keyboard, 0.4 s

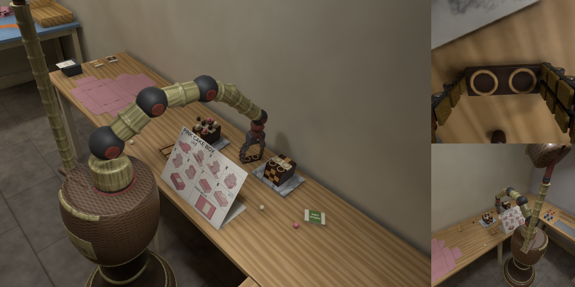R 280 1208 1301, 0 100 -1, -92 -1 -39, 101. Base. Camera 1222, 4 65 76, 100 -7 0

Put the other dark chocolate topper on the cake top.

> r62 x5
